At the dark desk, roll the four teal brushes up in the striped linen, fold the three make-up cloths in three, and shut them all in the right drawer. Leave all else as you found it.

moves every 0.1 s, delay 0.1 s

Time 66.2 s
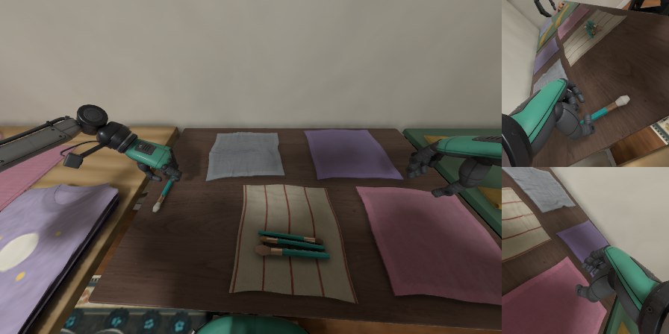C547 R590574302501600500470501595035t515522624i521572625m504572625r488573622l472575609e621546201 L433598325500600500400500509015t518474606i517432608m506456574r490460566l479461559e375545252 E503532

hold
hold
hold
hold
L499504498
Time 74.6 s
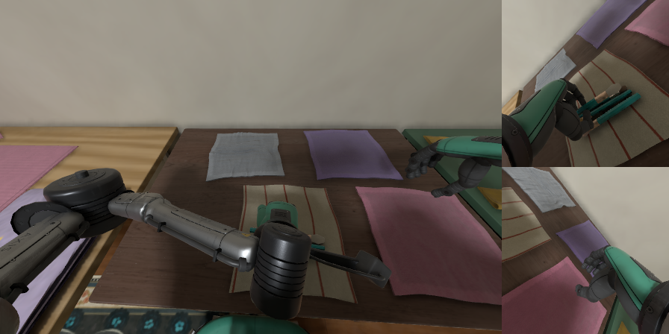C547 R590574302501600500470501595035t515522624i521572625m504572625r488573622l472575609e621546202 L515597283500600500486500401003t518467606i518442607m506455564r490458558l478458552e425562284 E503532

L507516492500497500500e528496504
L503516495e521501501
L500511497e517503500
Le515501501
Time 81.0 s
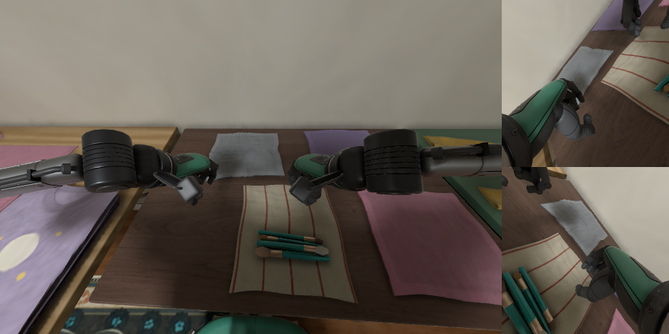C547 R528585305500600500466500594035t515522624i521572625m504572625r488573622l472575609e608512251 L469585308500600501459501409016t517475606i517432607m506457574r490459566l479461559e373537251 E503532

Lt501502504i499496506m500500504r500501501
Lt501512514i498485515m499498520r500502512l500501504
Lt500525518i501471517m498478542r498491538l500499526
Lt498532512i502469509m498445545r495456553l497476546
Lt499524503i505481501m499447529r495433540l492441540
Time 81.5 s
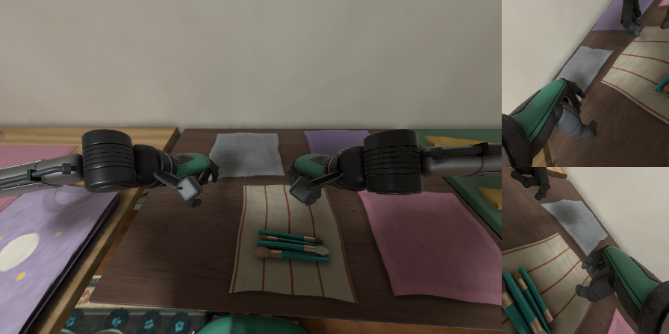C547 R528585305500600500466500594035t515522624i521572625m504572625r488573622l472575609e608512252 L469585308500600501459501409050t518492623i516407625m505447607r490459593l480464575e373537251 E503532

Lt498512499i504492499m500463509r499449517l492437517
Lt499506499m500482500r502473501l496459497
Lr502490499l500485494
Ll500495497
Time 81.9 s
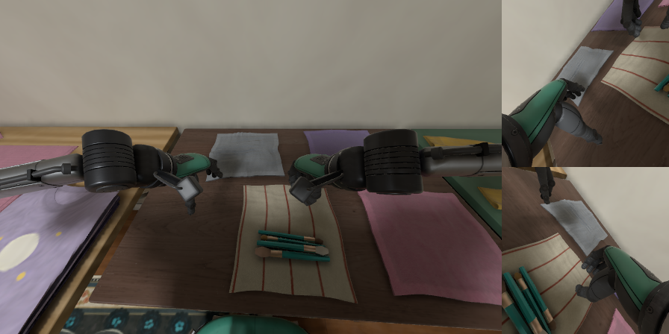C547 R528585305500600500466500594035t515522624i521572625m504572625r488573622l472575609e608512252 L469585308500600501459501409096t515511623i521395624m504397626r487398623l472399604e373537251 E503532

Lr500497499 B498499500
B491496500
Ll500498499 B479490500
B466484500
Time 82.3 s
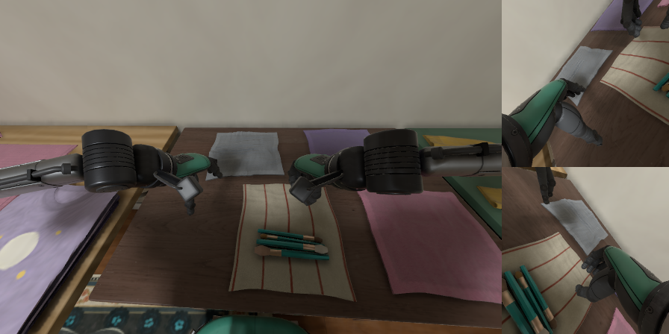C548 R528585304500600500466500594035t515522624i521572625m504572625r488573622l472575609e608512251 L469585307500600500459500409096t515512623i521396625m504394625r488393622l472398604e373537251 E503532

B456478500
B449475500
B446473501
B446474501
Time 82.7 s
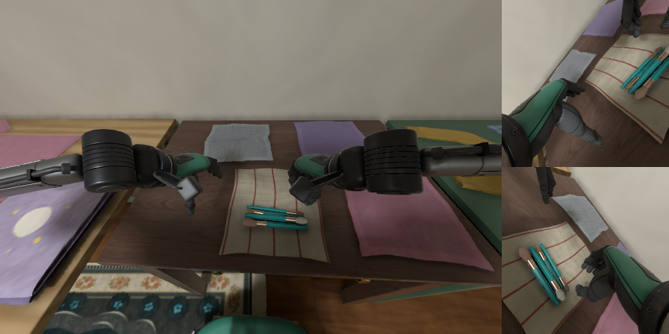C547 R528585305500600500466500594035t515522624i521572625m504572625r488573622l472575609e607512254 L469585308500600501459501409096t515512623i521396625m504394625r488393622l472396602e372537254 E503532

B450476500
B456480499
B465485499
B478492498
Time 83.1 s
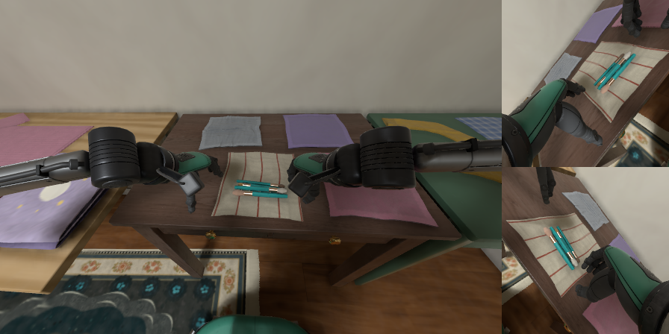C546 R527585309500600502466498594035t515522624i521572625m504572625r488573622l472575609e607513263 L469584312500600502459502409096t515512623i521396625m504394625r488393622l472396602e373538262 E503532

B492497500
hold
hold
hold
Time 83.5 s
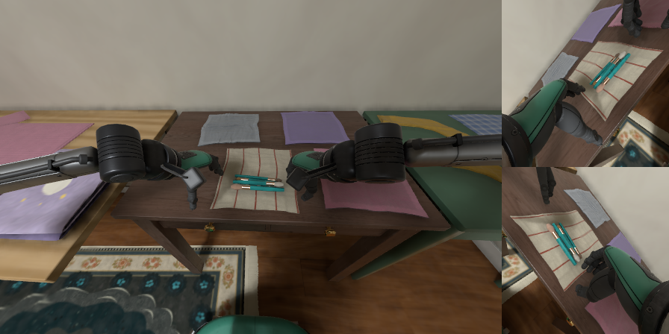C546 R528586311500600500466500594035t515522624i521572625m504572625r488573622l472575609e607512260 L469586314500600501459501409096t515512623i521396625m504394625r488393622l472396602e375538259 E503532

hold
hold
hold
hold
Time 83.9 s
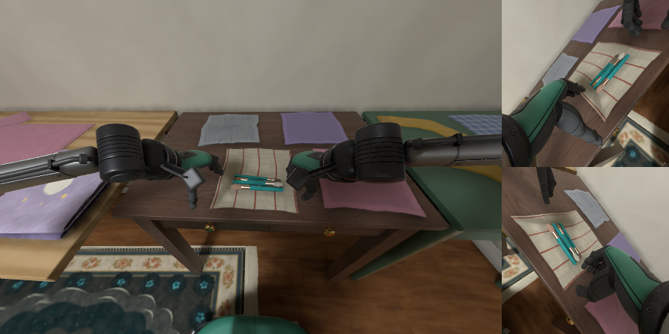C546 R527586311500600500466500594035t515522624i521572625m504572625r488573622l472575609e607512261 L469585314500600501459501409096t515512623i521396625m504394625r488393622l472396602e375539260 E503532

hold
hold
R497501501 L498501501500500500500
hold
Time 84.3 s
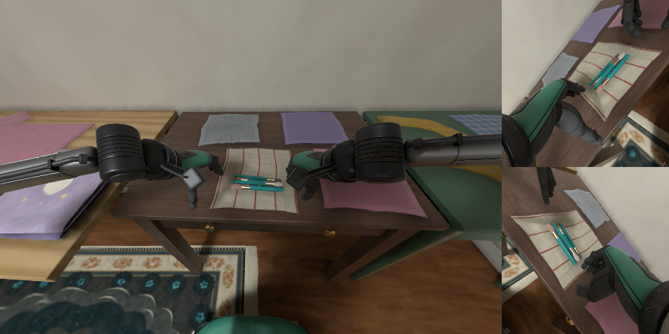C546 R527586311500600500466500594035t515522624i521572625m504572625r488573622l472575609e607512261 L469585314500600501459501409096t515512623i521396625m504394625r488393622l472396602e375539260 E503532

R498502502
hold
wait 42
R501502503
R504501504500501499500
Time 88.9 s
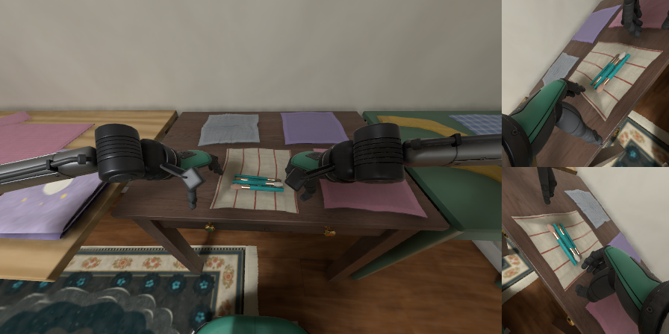C546 R527586311500600500466500594035t515522624i521572625m504572625r488573622l472575609e606512261 L469585314500600501459501409096t515512623i521396625m504394625r488393622l472396602e375539260 E503532

R509501505500502499500
R514501506501504498500e520506470
R519500507501505497500e522503466
R522499507501506497500e520503465
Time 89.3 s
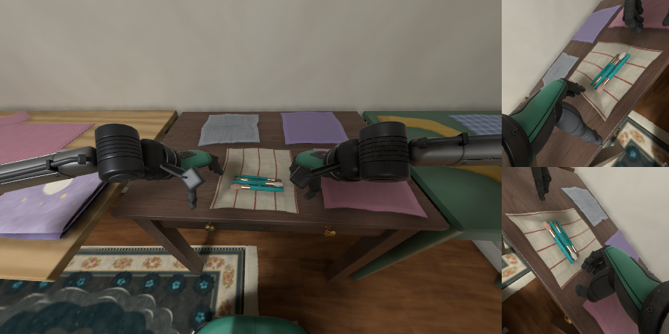C546 R530586312501600501469500595035t515522624i521572625m504572625r488573622l472575609e608512259 L469585314500600501459501409096t515512623i521396625m504394625r488393622l472396602e375539260 E503532

R526499508501507496500e522506463
R530498508501508496500e523508460
R533498508502509496500e525512457
R534497507502510497500e525514455
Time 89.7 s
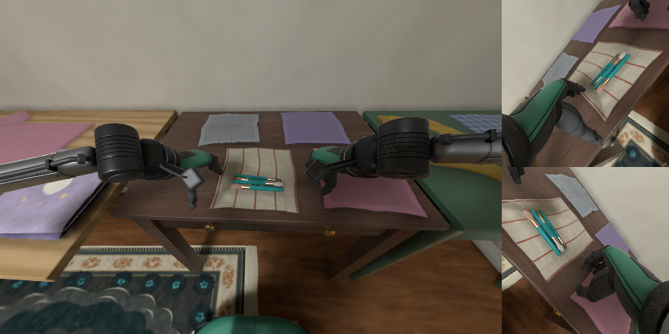C546 R541584314505600502478499597035t515522624i521572625m504572625r488573622l472575609e610509253 L469585314500600501459501409096t515512623i521396625m504394625r488393622l472396602e375539260 E503532

R535498505501510498500e524516453
R535498504501510498500e523518452
R534499503501511499500e523525452
R531499503501511500500e522530454
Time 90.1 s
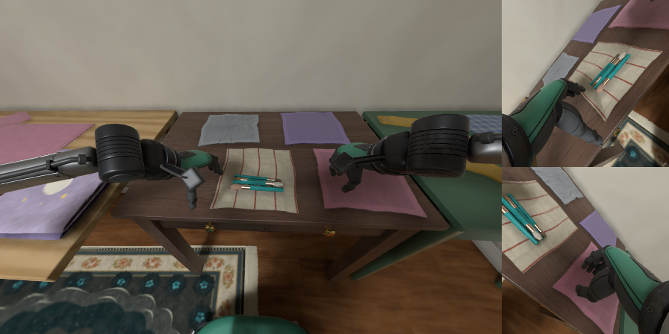C546 R555583315508600504490497600035t515522624i521572625m504572625r488573622l472575609e614508244 L469585314500600501459501409096t515512623i521396625m504394625r488393622l472396602e375539260 E503532

R527501502500511501500e522533455
R522503502500509502500e519534459
R515505502500508503500e517533463
R508507503500507505500e513527468
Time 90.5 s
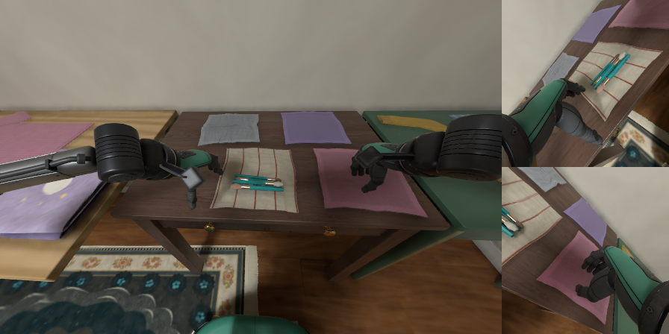C546 R566583314505600503504497600035t515522624i521572625m504572625r488573622l472575609e617509235 L469585314500600501459501409096t515512623i521396625m504394625r488393622l472396602e375539260 E503532

R501506505501505506500e507512473
R508513506499503500500e513541474
R506524496494501497500e515572471
R472528496493500509500e511591483
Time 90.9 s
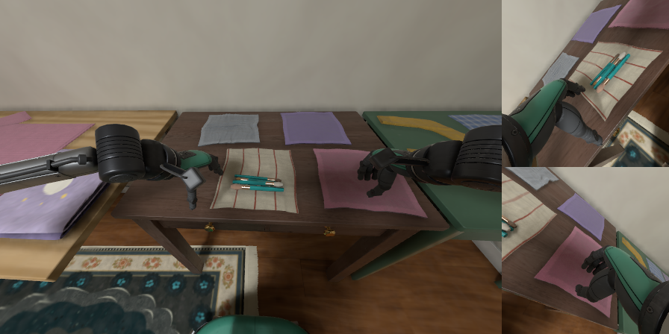C546 R571586313500600503510497599035t515522624i521572625m504572625r488573622l472575609e620516229 L469585314500600501459501409096t515512623i521396625m504394625r488393622l472396602e375539260 E503532

R449513509498497514500e501555502 Le508500515
R450491525504495509500e499498514 L498504502
R464484521505494503500e503470503
R466503506501493504500e503482498
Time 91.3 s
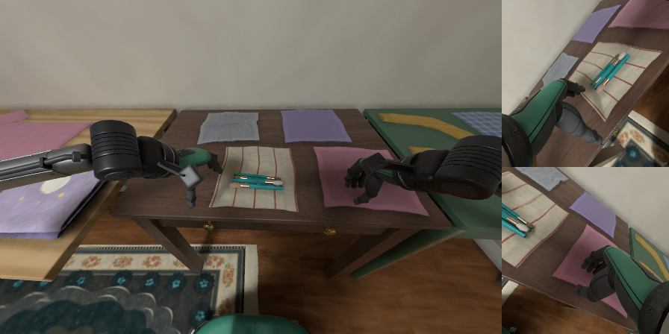C546 R559588312490599501506500600035t515522624i521572625m504572625r488573622l472575609e620548231 L469584314500600502459502409096t515512623i521396625m504394625r488393622l472396602e374538259 E503532

R468506502499492503500e504484496
R468504503500491501500e504483498
R468501503500491500500e504483499
R468502501500491499500e504484499
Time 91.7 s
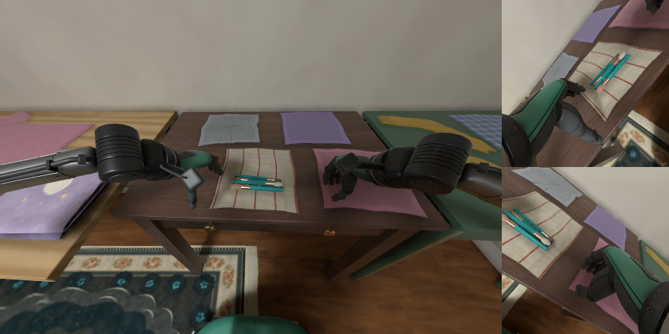C546 R546589313487599500495499600035t515522624i521572625m504572625r488573622l472575609e618550241 L469585314500600501459501409096t515512623i521396625m504394625r488393622l472396602e374538260 E503532

R471501500500490498500e503484499
R474501500500491497500e505482498
R478502499500492497500e505484496
R480501500501492496500e506485494
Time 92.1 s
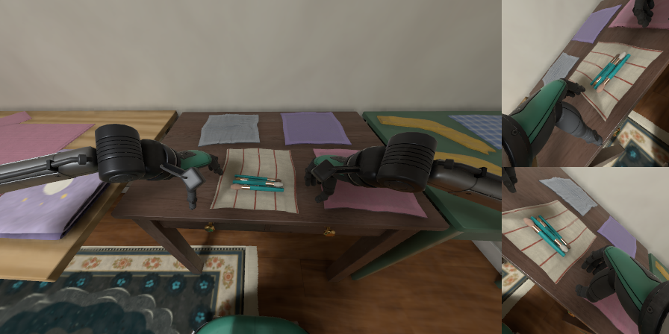C546 R535589312490600499482499598035t515522624i521572625m504572625r488573622l472575609e615549250 L469585314500600501459501409096t515512623i521396625m504394625r488393622l472396602e375539260 E503532

R483502499501493496500e506486492
R486501500501494496500e507485491
R489502500500495496500e508487489
R492502500500496497500e509489486
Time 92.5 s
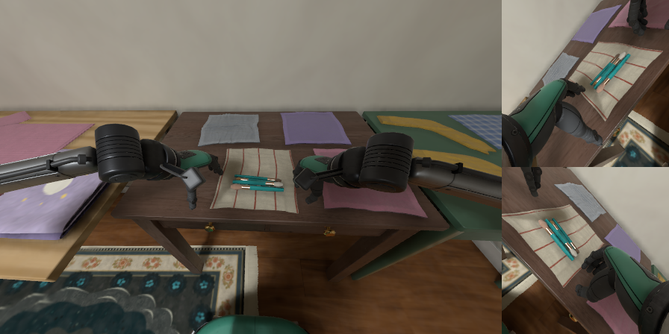C546 R529589311496600500472499596035t515522624i521572625m504572625r488573622l472575609e612546256 L469585314500600501459501409096t515512623i521396625m504394625r488393622l472396602e375539260 E503532

R493502500500497498500e511490483
R495502501500498499500e512493481
R497501502500499499500e512493480
hold
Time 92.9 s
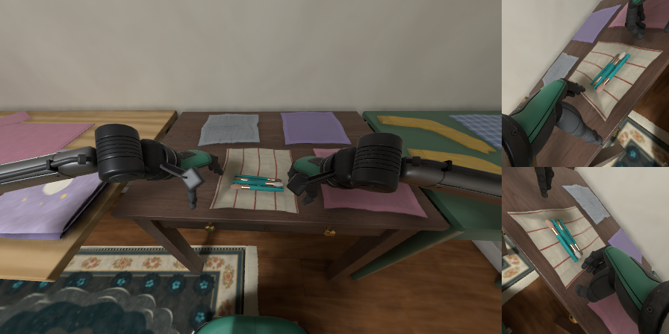C546 R527589310499600500468500595035t515522624i521572625m504572625r488573622l472575609e611544259 L469585314500600501459501409096t515512623i521396625m504394625r488393622l472396602e375538260 E503532

hold
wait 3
R499502502
R499503504
hold
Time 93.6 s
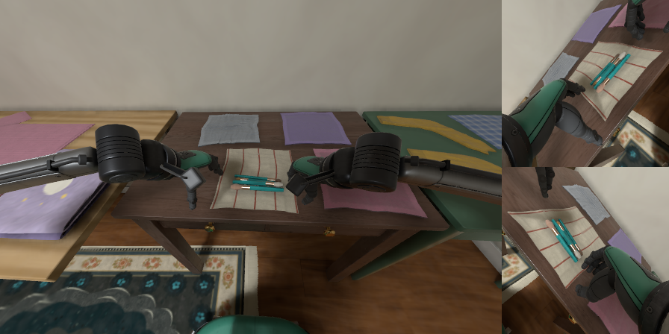C546 R527589310500600500467500595035t515522624i521572625m504572625r488573622l472575609e611544259 L469585314500600501459501409096t515512623i521396625m504394625r488393622l472396602e375539260 E503532

hold
R499501502
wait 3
R498504502t500501500i500498500m500498500r500498500l500498500 L499505502t500493502i500502501m500502500r500502500l500502501
R498506502t501503500i500499500m500499500 L500508502t500488502i500508501m500508500r500508500l500506503
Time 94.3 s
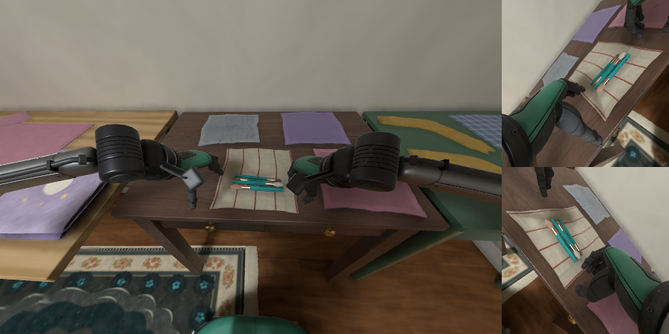C546 R527589311500600500467500594035t515522624i521572625m504572625r488573622l472575609e611544259 L469585314500600501459501409096t515512623i521396625m504394625r488393622l472396602e375539260 E503532

R497509502t501510498i500496499m500497499 L501512502t499485501i500511500m500512500r500512500l500508504
R497511502t500502500i500499500m500499500 L501514502t499489500i500511500m500512500r500512500
R497513502t500498500 L501516502t500491499i500510499m500512500r500512500l500505502
R497513502m500501500 L502517502t500490500i500512500m500512500r500512500l501507503
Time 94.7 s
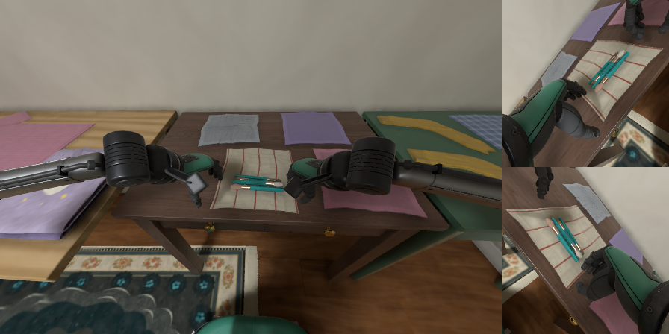C546 R526591311500600500467500595026t515528623i521569625m504570625r488571622l472573609e611545260 L469589314500600501459501409076t515497625i521408625m504405625r488405622l472403606e375540261 E503532

R497513502 L503517502t500487500i500512500m500512500r500512500l500512503
R497513502 L502517503499501500500t500488500i500512500m500512500r500512500l500515502
R497513502 L502516503t500490500i500511500m500512500r500512500l500513500
R497511502 L501515502t500493500i500505500m500505500r500505500l500510499
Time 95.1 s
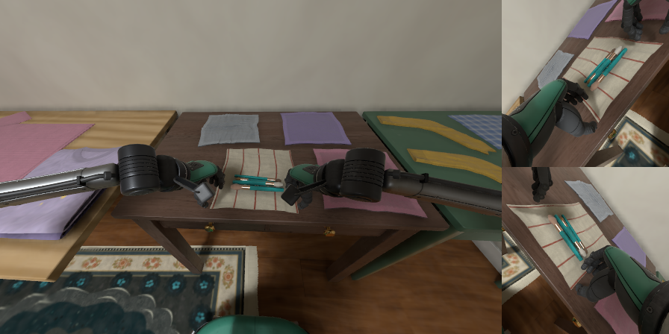C546 R526596311500600500467500594032t515523624i521570625m504570625r488571622l472573609e610547260 L470595315500600501458501409048t515484625i521422625m504420625r488420622l472417610e376542262 E503532

R497509502 L501511501t500498500i500504500m500505500r500505500l500504500
R498507501 L500508502t500498500m500503500r500503500l500503500
L500506502t501494498i500505499m500503499l500502500
R499502502 Lt500499500i500501500m500501500
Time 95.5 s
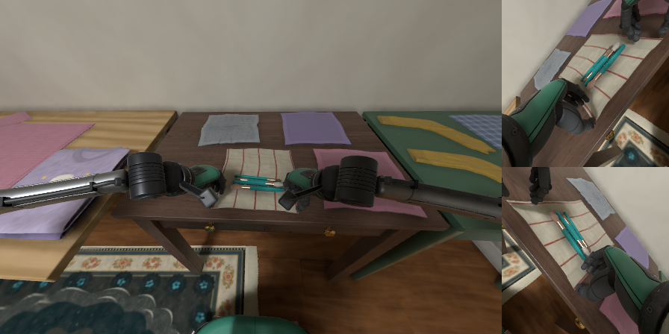C546 R525599311500600500467500595032t515523624i521570625m504571625r488571622l472573609e610549260 L471599315500600501458501409035t515478625i521429625m504428625r488428622l472425609e377544263 E503532

hold
Lt499502501
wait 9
L499503503
hold
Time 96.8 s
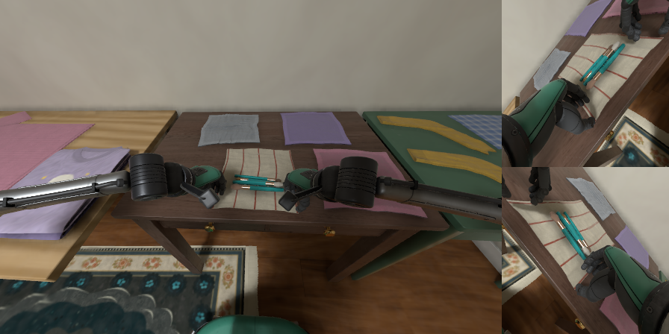C546 R525599311500600500467500595032t515523624i521570625m504571625r488571622l472573609e610549260 L471599315500600501458501409033t515477625i521430625m504429625r488429622l472427609e377544263 E503532

hold
hold
R497505503 L500505502
R496508504 L501508503
R495511504 L501510503
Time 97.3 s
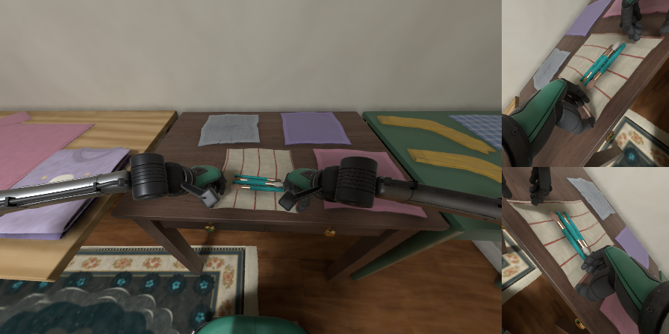C546 R525599311500600500467500595032t515523624i521570625m504571625r488571622l472573609e609549260 L471600316500600501458501409033t515477625i521430625m504429625r488429622l472427609e377544263 E503532

R496510504 L501510503
R496510504 L501510503
R496509504 L502510503
R497507503
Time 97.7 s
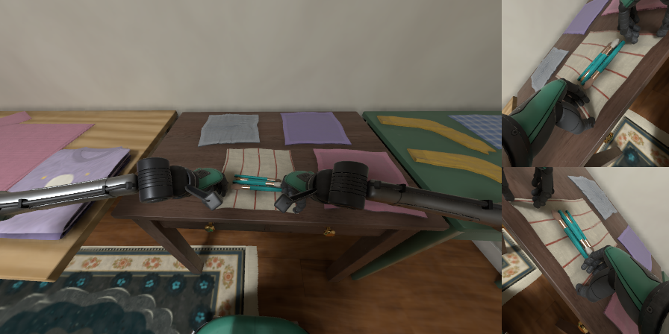C546 R523603312500600500467500595032t515523624i521570625m504571625r488571622l472573609e608551261 L472603316500600501458501409033t515477625i521430625m504429625r488429622l472427609e378546264 E503532

Rr500498500l500498500
Rt501505500i500498500m500499500r500495500l500495500 L498504502t501499500
Rt501510499i500496500m500498500
Rt502513498i500495499 Lt502499500
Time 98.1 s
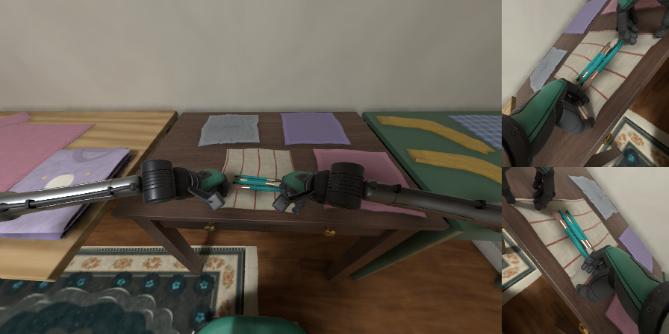C546 R523603312499600500467499595032t514523624i521570625m504570625r488569622l472571609e608551262 L473604317500600501458501409033t514477625i521430625m504429625r488429622l472427609e379546265 E503532

Rt501510498i500495499m500497500r500498500l500497500 L499504502
Rt500503500r500497500l500497500
Rt500498501i500499500r500497500l500497500
Rt500503500i500497500m500497500r500497500l500497500 Lt501494500i500504500m500505500r500505500l500505500
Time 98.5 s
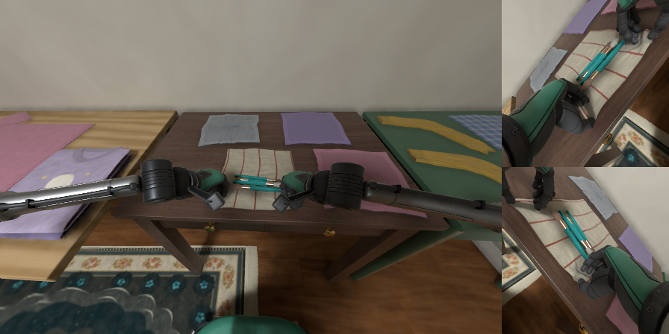C546 R523603313499600501467499595017t516534622i521565624m504567624r488565622l472567609e608551262 L473604317500600501458501409033t515477625i521430625m504429625r488429622l472427609e379546265 E503532

R499504501t501512496i500492498m500495499 Li500505500
R499503501t502520492i500487496m500493498r500498500l500498500 Li500505500m500505500r500505500l500505500
Rt502518492i500488496m500493498r500498500l500498500 Lt500494500i500505500m500505500r500505500l500505500
Rt501511495r500497500l500497500 Li500505500m500505500r500505500l500505500
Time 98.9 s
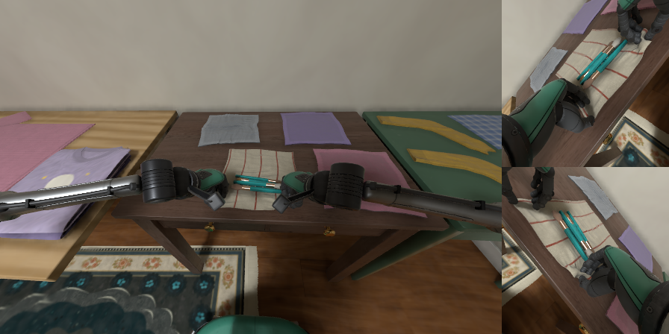C546 R523604312499600500467499595001t517544620i521558623m504562623r488562622l472564609e608551262 L473604317500600501458501409024t515473625i521435625m504434625r488434622l472432609e379546265 E503532

Rt501511496i499491498m500497500 Lt500495500i500505500m500505500r500505500l501505500
Rm500497500r500498500l500498500 Lt500494500i500505500m500506500r500505500l501505500
Rt501512495i499489497m500496499r500498500l500498500 Lt500494500i500505500m500505500r500505500l500505500
Rt502513494i499488496m500495499r500497500l500497500 Lt501494500i500505500m500506500r500505500l500505500
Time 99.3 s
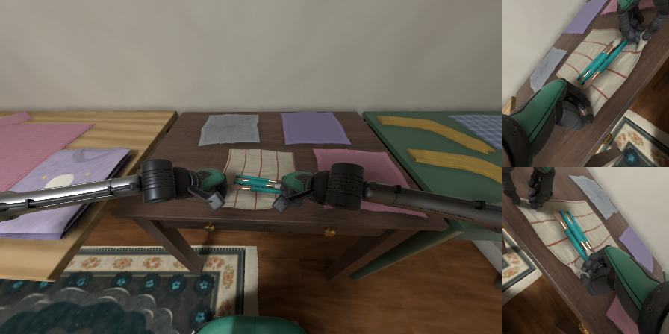C546 R523603312499600500467500595000t516546620i521559624m504558623r488559622l472561609e608551262 L473604317500600501458501409014t514468625i521440626m504440626r488440622l473438609e379546265 E503532

Rt502514494r500497500 Lt501493500i500506500m500506500r500505500l500505500
Ri499487496l500498500 Lt501493500i500506500m500506500r500505500l500505500
Rm500496499r500498500l500498500 Lt500493499i500506499m500506499r500506500l500505500
Rt502515493i500486495r500498500 Lt500492499i500507498m500506499r500506500l500505500
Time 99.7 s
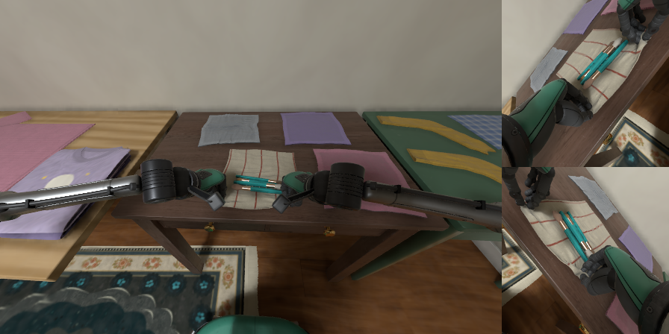C546 R523603312499600500467499595000t516546620i520558624m504557624r488556622l472558609e608551262 L473604317500600501458501409000t515462625i521447626m504447626r488446622l472445609e379546265 E503532

Rt502516493i500486495m501495498l501498500 Lt500493499r500505500l500505500
Lt500494498i500503499m500502499
Ri499486495r500499500 Lt502482493i499508497m501505497
Rt502517492i499485495m500495498l500499500 Lt503472487i499513494m501508495
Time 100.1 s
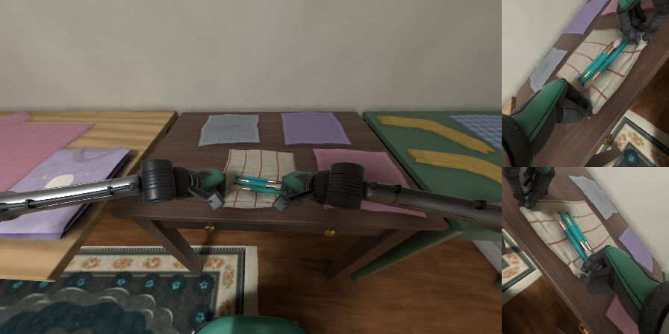C546 R523603312499600500467499595000t516545621i521558625m504556624r488554622l473556609e608551262 L473604317500600501458501409000t515460626i521451625m504450626r488452622l472450609e379546265 E503532

Rr500499500 L498504502t504469485i498516493m501509495
Rm500494498 Li497515493
Rt502518492i499485494r500499500l500499500 Lt504477488i494512494
Rr500499500 Li496514494
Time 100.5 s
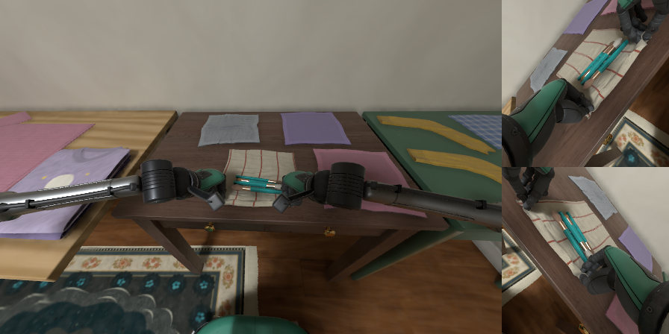C546 R523603312499600500467499595000t516545621i521557625m504555624r488553622l473555609e608551262 L473604317500600501458501409000t514451622i523452625m504450626r488453622l472451609e379546265 E503532

Rt502519491i499484494m500494497l500499500
Rr500499500 Li495511495
Lt504482491i496513494
Li497514493m501508496
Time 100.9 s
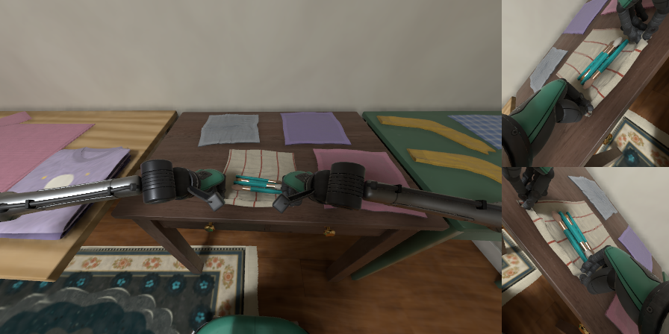C546 R523603312499600501467499595000t516545621i522557625m504555624r488552622l472554609e608551262 L473604317500600501458501409000t514447621i522452625m504451625r488453622l472451609e379546265 E503532

Rl500499500 Li498515493
hold
Li496512494
hold
R499503502 L499502502i497514494
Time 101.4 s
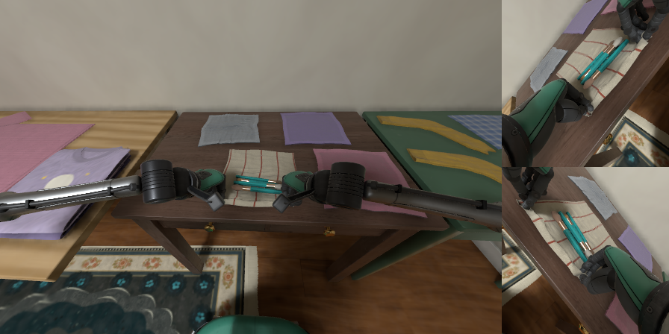C546 R523603312499600501467499595000t516545621i522557625m504555624r488551622l472553609e608551262 L473604317500600501458501409000t514445621i522453625m503452625r488453622l472451609e379546265 E503532

R499500502 L499498502
R499496503 L499495503
R498492503 L499492503
R498490503 L499492503m502508496
